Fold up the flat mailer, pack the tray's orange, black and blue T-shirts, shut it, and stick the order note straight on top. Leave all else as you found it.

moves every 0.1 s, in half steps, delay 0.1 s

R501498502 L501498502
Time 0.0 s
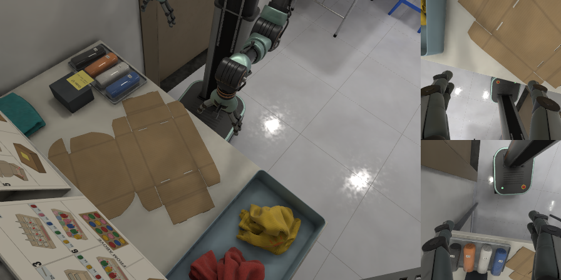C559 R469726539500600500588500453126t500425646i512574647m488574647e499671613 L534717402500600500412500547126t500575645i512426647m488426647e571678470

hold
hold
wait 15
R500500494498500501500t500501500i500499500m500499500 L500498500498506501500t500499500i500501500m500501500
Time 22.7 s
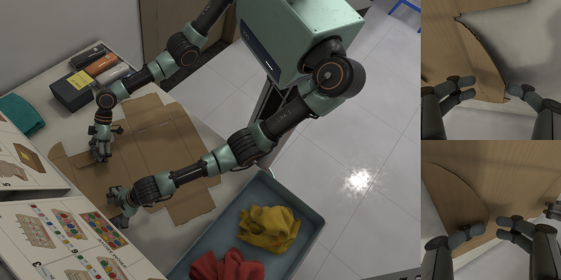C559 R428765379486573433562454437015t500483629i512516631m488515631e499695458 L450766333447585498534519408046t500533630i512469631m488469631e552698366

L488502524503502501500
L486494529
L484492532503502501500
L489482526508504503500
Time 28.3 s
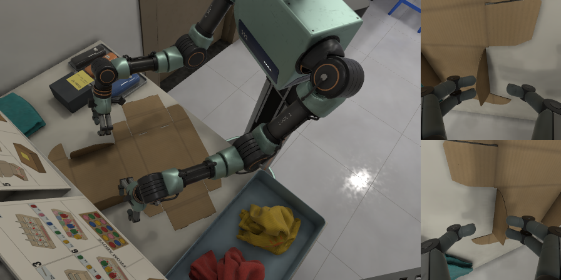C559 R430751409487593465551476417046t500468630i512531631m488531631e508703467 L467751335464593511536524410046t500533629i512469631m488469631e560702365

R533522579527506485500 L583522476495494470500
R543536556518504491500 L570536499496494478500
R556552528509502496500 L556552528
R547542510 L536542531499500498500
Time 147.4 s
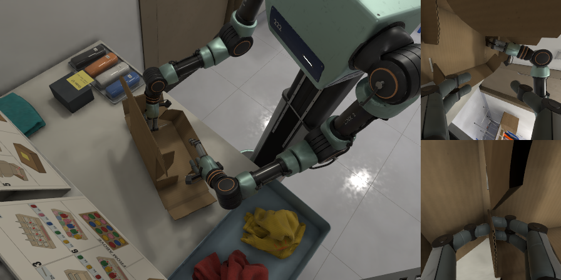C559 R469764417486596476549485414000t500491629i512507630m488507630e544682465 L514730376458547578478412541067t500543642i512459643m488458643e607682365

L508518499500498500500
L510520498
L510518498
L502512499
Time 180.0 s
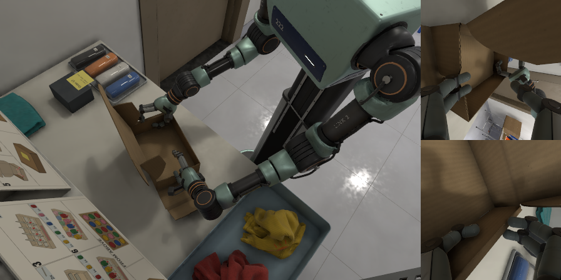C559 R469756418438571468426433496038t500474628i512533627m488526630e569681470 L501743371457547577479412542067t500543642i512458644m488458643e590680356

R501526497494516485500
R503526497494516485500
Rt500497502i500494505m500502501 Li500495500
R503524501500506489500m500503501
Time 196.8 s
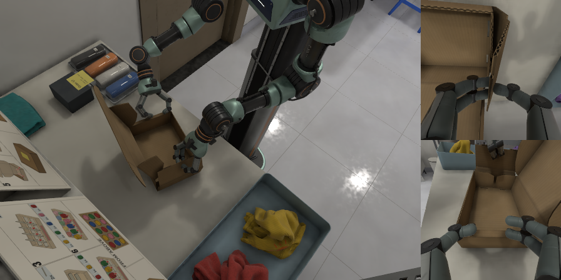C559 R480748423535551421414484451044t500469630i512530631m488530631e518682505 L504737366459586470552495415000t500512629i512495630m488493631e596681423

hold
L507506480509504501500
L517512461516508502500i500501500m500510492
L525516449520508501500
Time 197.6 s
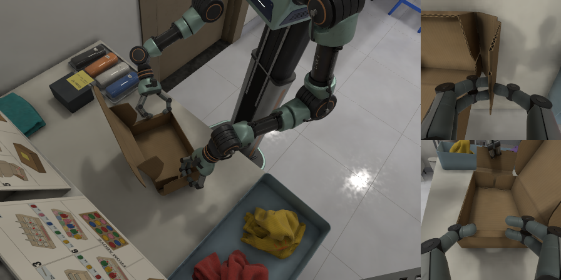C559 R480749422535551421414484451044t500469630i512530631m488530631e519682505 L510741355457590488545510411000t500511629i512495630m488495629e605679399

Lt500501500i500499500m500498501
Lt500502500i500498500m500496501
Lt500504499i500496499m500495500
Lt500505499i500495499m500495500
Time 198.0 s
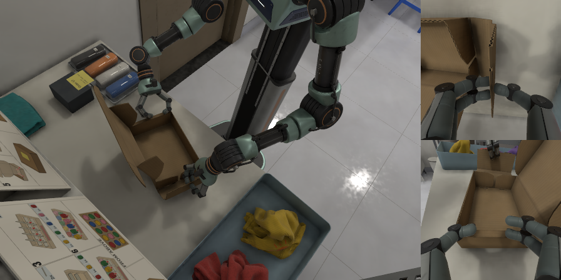C559 R480749422535551421414484451044t500469630i512530631m488530631e519682505 L513743352458591496543516411002t500513629i512493631m488494630e606677392

Lt500512501i500486500m500487501
Lt500511502i500486501m500487501
Rt500501501m500498501 Lm500489501
Lt500503500
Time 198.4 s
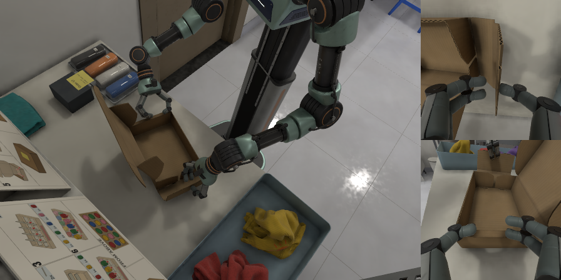C559 R480749422535551421414484451044t500469630i512530631m488530631e519682505 L513743352458591496543516411026t500524630i512480631m488481630e606677392

Lt500499499
hold
hold
hold
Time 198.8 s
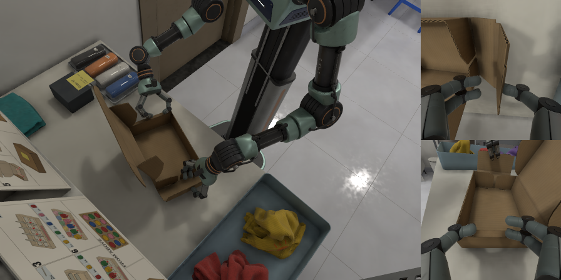C559 R480748422535551421414484451044t500469630i512530631m488530631e518682505 L513743352458591496543516411030t500524630i512477631m488477631e606677392

hold
Rm500498500
L498498501504494499500t500503500i500496500m500496500
Rt500501501 L500484500519472493500t500508500i500492500m500492500
L503468497538448487500
L504460494548434486500
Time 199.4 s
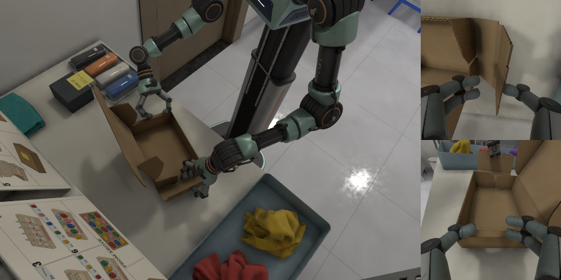C559 R480749422535551422415484451044t500469630i512530631m488530631e518682505 L513741352461592499555522419039t500529630i512472631m488473631e605676389

L503462492549430483500
L502470489549432483500i500499499
L497476482549432483500
L494484472552430484500
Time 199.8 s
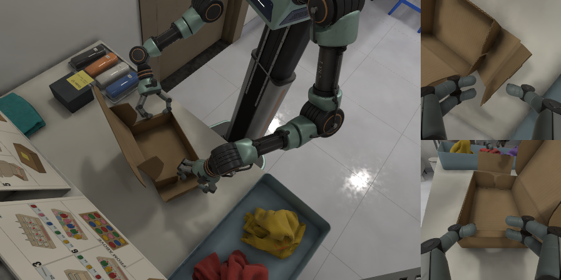C559 R480749422536551422415484451044t500469630i512530631m488530630e518682505 L514734351468594515587535467046t500532629i512469631m488469631e602673378

L491492467550432485500
L489498461549432483500
L489500459549430483500
L489502459549430483500
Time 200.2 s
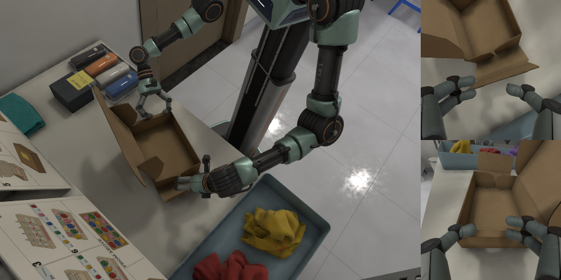C559 R480749422536551422415484451044t500469630i512530631m488530630e518682505 L513732345467589530594529518046t500532630i512469630m488469631e598671371

Rt500500502 L488502458550430485500
L489502459550432485500
L490502463544438485500
L493502477526460490500
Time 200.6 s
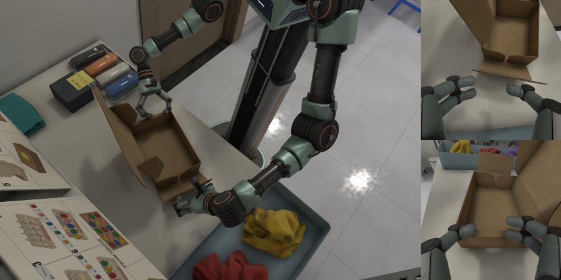C559 R480749422536551422415484451044t500469630i512530631m488530630e518682505 L511732335456579544569499572046t500532630i512469630m488469631e590667364

L495500493509484496500
hold
Rt500500501
Rm500497501
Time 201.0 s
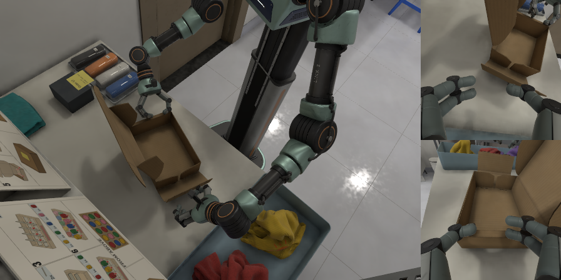C559 R480749422536551422415484451044t500469630i512530631m488530631e518682505 L510732333453576544560491580046t500532630i512469630m488469631e590666363

hold
L496502501
hold
hold
hold
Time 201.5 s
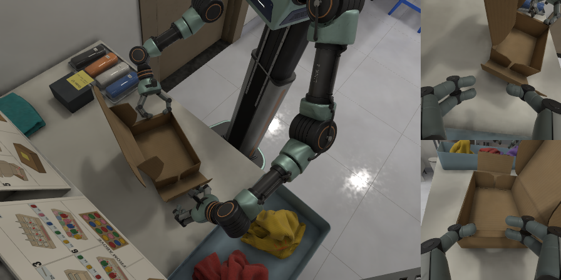C559 R480748422535551422414484451044t500469630i512530631m488530631e518682505 L510733333453576544560491580046t500532630i512469630m488469631e590666363

L497522503
Rm500498500 L496542506
L494552507
L491552505
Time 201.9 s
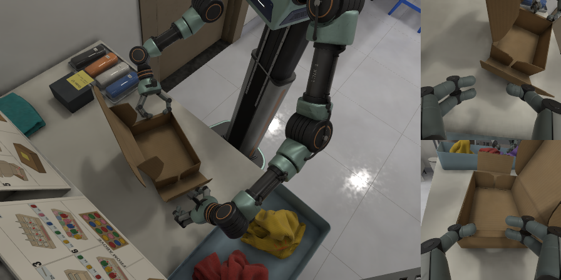C559 R480748422535551422414484451044t500469630i512530631m488530631e518682505 L510740334453576544560491580046t500532630i512469630m488469631e586668365

L494554507
Rt500501501 L493548509
L487534522
L480518536499498498500
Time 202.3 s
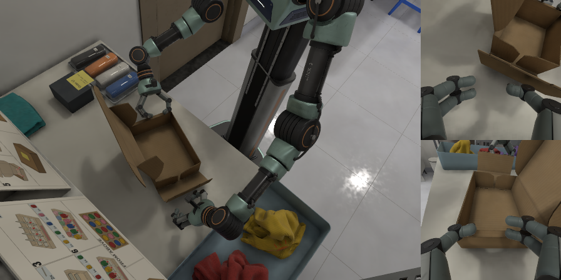C559 R480748422536551422415484451044t500469630i512530631m488530631e518682505 L509750336453576544560491580046t500532630i512469630m488469631e579669366

L479502540509486495500
L484494536521472492500
L487488533526464490500
L487488533528462489500
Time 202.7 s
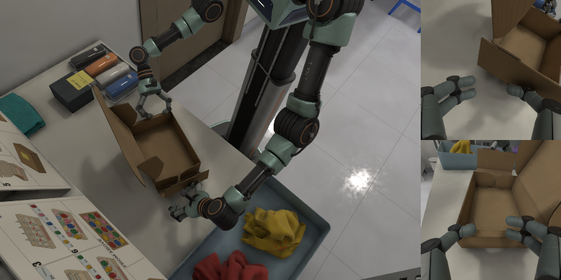C559 R480748422536551422415484451044t500469630i512530631m488530631e518682505 L505749344449573545545478587046t500532630i512469630m488469631e582672371

L487488533528462489500
L485490534526462490500
L486494535520466490500
L487498537513470490500
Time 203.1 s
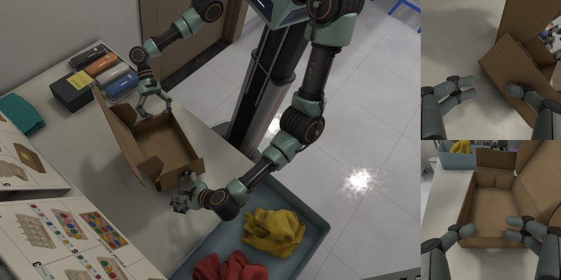C559 R480749422536551422415484451044t500469630i512530631m488530631e518682505 L502747351443569543519460590046t500532630i512469630m488469631e588674375

L485502538512472491500
L485502534510474492500
L490502523507484495500
L494502511503494497500
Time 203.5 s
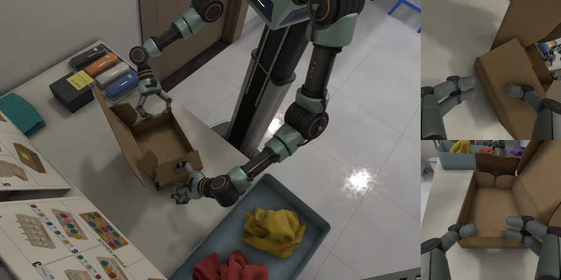C559 R480749422536551422415484451044t500469630i512530631m488530631e518682505 L500747357439570538502453588045t500531629i512469630m488469631e592676381

hold
hold
L492506512497494499500
L488510520495490498500
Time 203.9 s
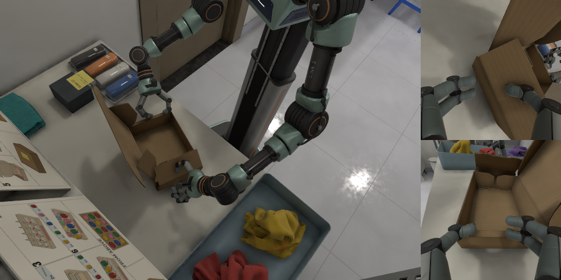C559 R480749422536551422415484451044t500469630i512530631m488530631e518682505 L500747357439570538501452588045t500531629i512469630m488469631e592676381

L486514525495488498500
L486514525495488498500
L489518521490488497500t500501502
L492518514489492498500
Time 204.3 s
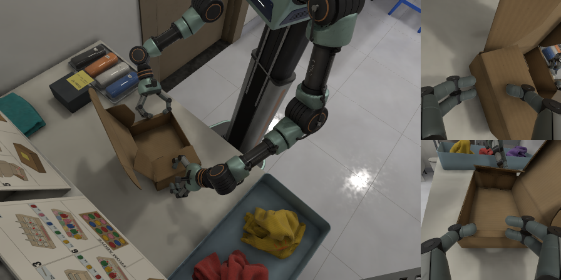C559 R480748422536551422414484451044t500469630i512530631m488530631e518682505 L498749362437572529491456589046t500532629i512469630m488469631e594679388

L494512507491496499500
hold
hold
hold
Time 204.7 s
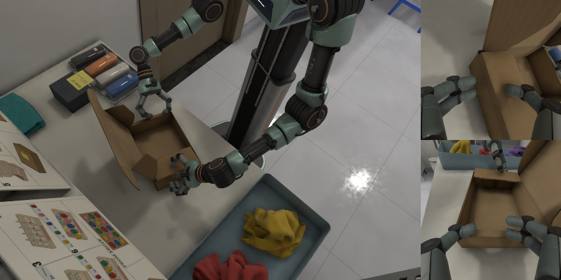C559 R480748422536551422414484451044t500469630i512530631m488530631e518682505 L497750363437573526489459591046t500532630i512469630m488469631e594679390

Rt500500501m500497500 L498510501497498497500
L499516503492496497500t500497500i500504500m500504499
L501518508487494499500t500496500i500505500m500505500
L505518513484490502500t500501500m500505500
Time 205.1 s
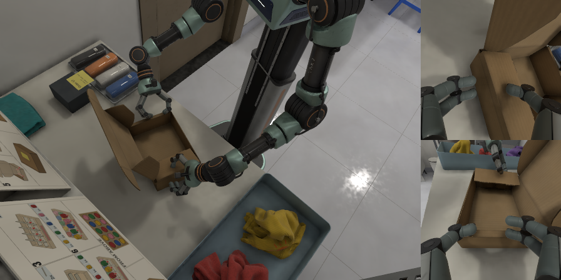C559 R480748422536551422414484451044t500469630i512530631m488530631e518682505 L497752363436574521486463592042t500531629i512472630m488472630e595680393

L510518515482488505500t500499500i500501500m500501500
L511516513482492505500t500496499i500501499m500501499
L507514508482502503500
Rt500499500 L503512501482512498500t500495499i500502499m500502499
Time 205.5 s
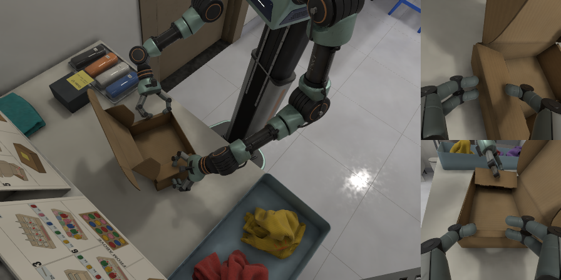C559 R480748422536551422414484451044t500469630i512530631m488530631e518682505 L499754366433574509482472594038t500529629i512474630m488474630e599680399

L501510497483518494500t500497500i500502500
L503508497480522493500
Rt500500501 L503508497481522495500t500497500i500503500m500502500
L502508499483522494500t500497499i500504500m500502500
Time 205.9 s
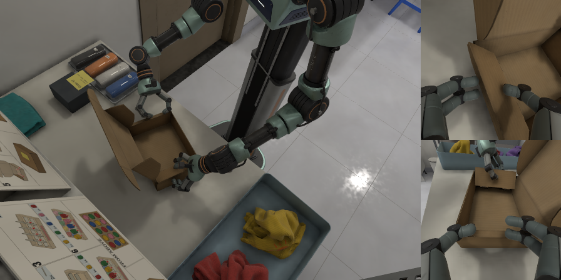C559 R480749422535551422414484451045t500468630i512530631m488530630e518682505 L500756365437577508495486599035t500527629i512474630m488476630e598681400

L502508499483520494500t500496499m500503500
L504508499483520494500t500495498i500505499
L503508497483520494500t500494498i500505499m500503499
Rt500501501 L503506497483520494500t500494498i500506499m500503499
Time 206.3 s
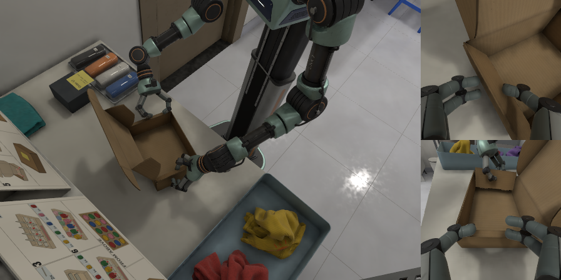C559 R480749422535551422414484451045t500468630i512530631m488530630e518682505 L500757365440580507507497600031t500526629i512476630m488478629e597681400

L503504497484518493500t500493498m500504499
L503502497486516491500t500493498i500506499
L503502497486514491500t500492497m500504500
Rm500498501 L503504497486514491500t500492496i500508498m500503499
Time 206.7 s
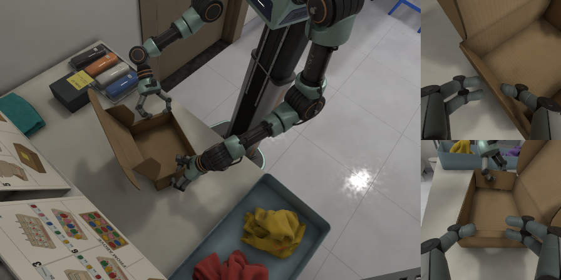C559 R480748422535551422414484451045t500468630i512530631m488530630e518682505 L501757365445584504518507598027t500523630i512477630m488482628e596681401

L502504495486514491500t500491495m500503499
Rt500501502 L502504495486514491500i500509497
Li500509498
L501504497495506498500t500490494m500502500
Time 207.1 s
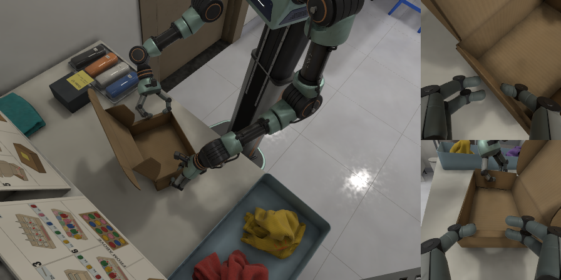C559 R480748423535551421414484451044t500469630i512530631m488530631e518682505 L501757364450587500525515596025t500523630i512477630m488485628e594682403

Rt500501501 Lt500491494i500508498m500501500
Lt500493496i500507499m500499501
Rm500498500 Lt500495496i500506499m500497501
Lt500496497i500505500m500496501
L501504497499504498500t500497498i500503500m500498501
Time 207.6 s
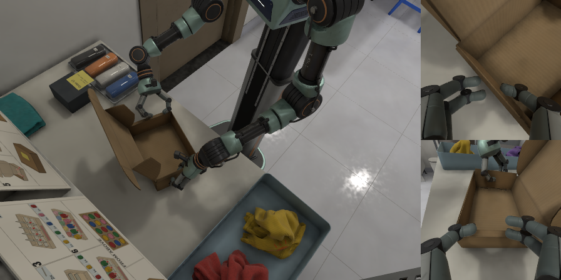C559 R480748423535551421414484451044t500469630i512530631m488530631e518682505 L501757364450587499525516595025t500523630i512477630m488484628e594682404

L501500497487502501500t500499499i500501500m500501500
Rt500500501 L500496496476498505500t500501500i500499500
L500494496471496507500t500502500i500498500m500500499
L500492496469498508500t500499500i500499500m500500499
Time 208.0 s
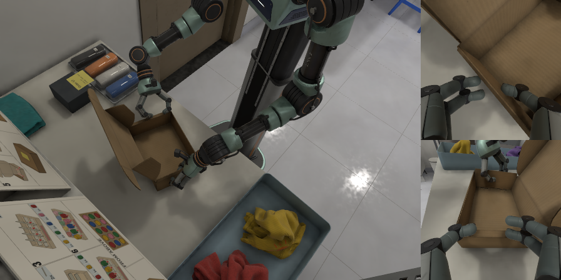C559 R480748423536551422415484451044t500469630i512530631m488530631e518682505 L501757364448585489523526594028t500525630i512477630m488484629e596682409

L500490496469502508500t500500499i500498500m500498500
Rm500497500 L498490494468506506500t500505500i500493500m500491501
L498490494468508506500i500495501m500489502
L497490497468510506500t500503499i500497500m500490502
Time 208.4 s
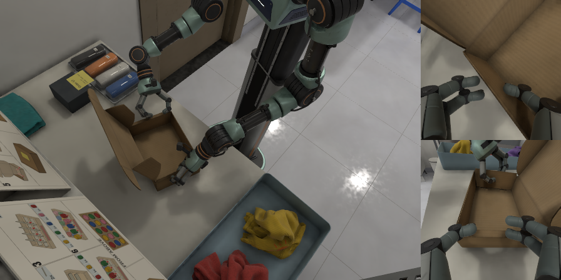C559 R480748423536551422415484451044t500469630i512530631m488530631e518682505 L501755363444578472523547585037t500531631i512473630m488480629e598681417

L497492499470514501500
L496494500473520497500t500498498
L496496500474522495500t500497497
L496498500476522494500t500496498
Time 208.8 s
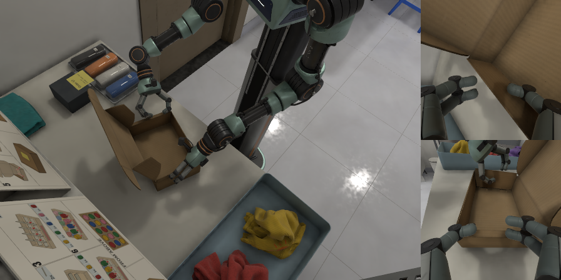C559 R480748423536551422415484451044t500469630i512530631m488530631e518682505 L500753364441572463529561573046t500535631i512471630m488472630e598681421

L497500497485516495500t500497500i500502500m500502500
L498502494494508496500t500491498i500506498m500506498
L500506494499504496500t500485495i500511496m500511496
L500508494500504496500t500483493i500512496m500512496
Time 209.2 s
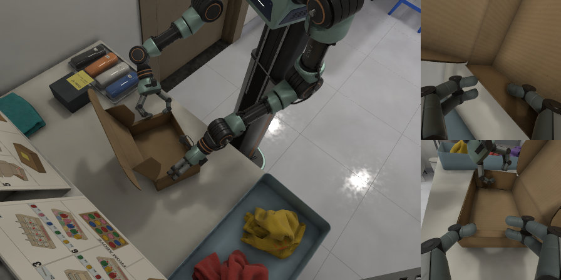C559 R480748423536551422415484451044t500469630i512530631m488530631e518682505 L500753364440570462539567563041t500533630i512474629m488475629e598681422

Rt500499501 L500512494500504496500t500489495i500508498m500506499
L500518494498506494500t500491496i500510498m500503500
L500526494497506493500t500493498i500508500m500498502
L500532494498506490500t500498500i500504502m500493503
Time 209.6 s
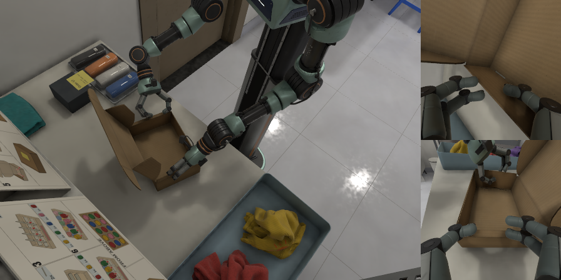C559 R480748423535551421414484451044t500469630i512530631m488531631e518682505 L499754365440571463540567562032t500527628i512472628m488484627e597681421

Rm500496500 L499536492t500501501i500502503m500490503
L501542491501506491500t500502502
L501546491503506490500i500504505
Rt500498501 L499544492504506488500t500503503i500505506
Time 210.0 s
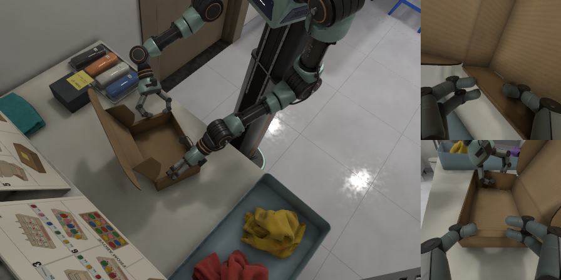C559 R480748423535551421414483451044t500470630i512530631m488531631e518682505 L499756365440571463542567561037t500526628i512469626m488475630e596681420

Rm500495499 Lt500502502i500506507
Rt500497501 L502536493i500507508
Lt500497499i500502506m500502500
Lt500495498i500502504
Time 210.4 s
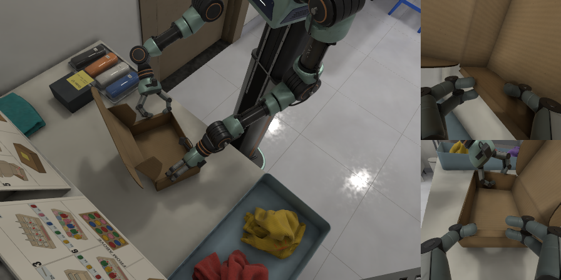C559 R480748423535550421414484451044t500470630i512530631m488530631e518682505 L499757364440571464544567560040t500528630i512469626m488474630e596681420

Rt500497501 Lm500503499
Rt500497501
hold
Rt500497501
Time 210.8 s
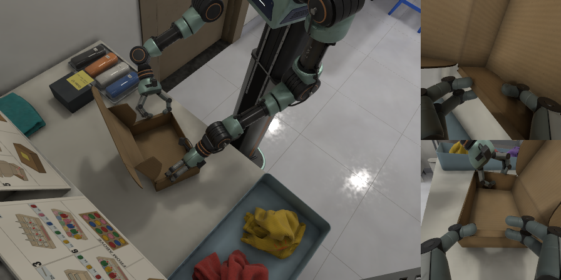C559 R480748422535550421414484452044t500469630i512530631m488530631e518682505 L499757364440572464544567560038t500525629i512465625m488474630e595681420

hold
hold
Rt500496501 L503530497510494494500
L501530497515486494500
L502528499518484495500
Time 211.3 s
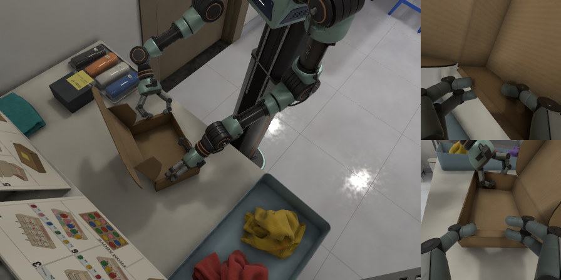C559 R480748422535550421414484452044t500469630i512530631m488529630e518682505 L498757365441572464541566563037t500524628i512465625m488474630e595681420

L502526499516484496500
Rm500497500 L502518499514488497500t500501500m500502499
Rm500498500 L502508499511492496500t500504501i500506506m500499500
L502498499507494497500t500505501m500498500
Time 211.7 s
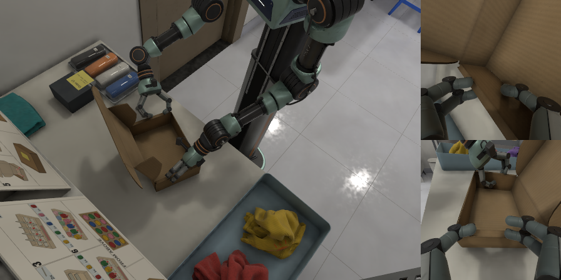C559 R480748422535550421414484452044t500468630i512530631m488529630e518682505 L498757365443574463535562570037t500524628i512467626m488473631e594681421

Ri500499500m500499500 L502490499506494500500t500505501
Rt500501500i500497499m500498500 L500484500507494502500i500504503
Rt500505499i500495499m500497500 L498480501i500504501
Rt500506498i500495498m500496499 L496484501501498502500i500502500
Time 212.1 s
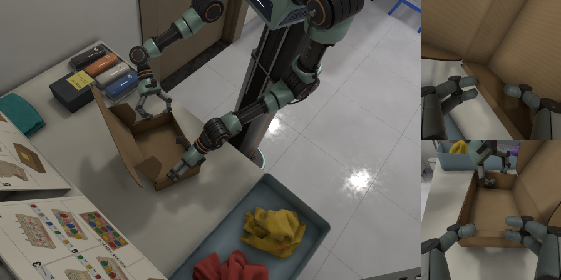C559 R480749422535551421414484451044t500468630i512529630m488528629e518682505 L499754365444575464533560573041t500529629i512471631m488472631e595681422

Rt500506498i500497499m500496500 Li500500499
Rt500504499i500501500m500497500
Rt500502500m500498500 Li500499500
Ri500503501
Rt500501501m500499501
Rt500500501i500502501
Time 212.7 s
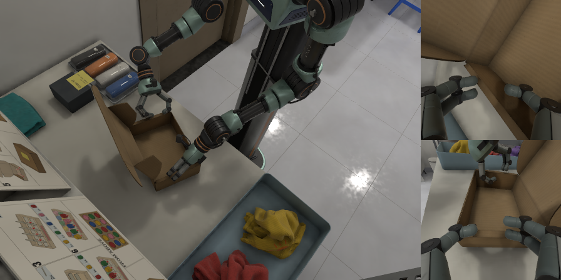C559 R480749422535551421414484451041t500470628i512527630m488530629e519682505 L499752365444574464532560573041t500530629i512472631m488472631e596681423

L497502499
Rm500500501
Rt500499500i500501500
L497500499
hold
R501504513504510499500t500499502i500501501m500501502 L502488499509494501500
R495474526508528493500t500497503i500503503m500503504 L507466502525486503500
R492446535509542486500t500495505i500505504m500505505 L512448504536480505500t500501500i500498500m500499500
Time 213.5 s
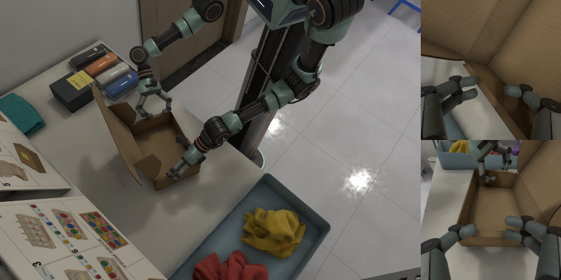C559 R479748424532553421412486455044t500469629i512530631m488530630e524683509 L499751365444576466529557577041t500530629i512472631m488472631e598681422

R485438555512550482500t500496503i500505504m500505504 L527440503546476508500t500504500i500496500m500496500
R476456587514558480500 L544436496553474510500
R468472605515560479500t500499500i500502501 L553440488556472511500
R461478609515560479500 L559446481557472510500
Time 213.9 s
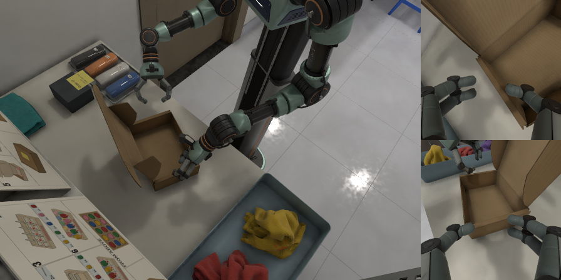C559 R474738438509558419400501490053t500465633i512535635m488535635e536681525 L505738365444581483511528595047t500533629i512469631m488468631e609679409

R458480608515560479500 L562450478557472510500
R461482603514558482500t500499501 L561452481557472508500
R462482602516558481500 L561452481557472508500
R462482602516558481500t500499501 L561454481555472509500
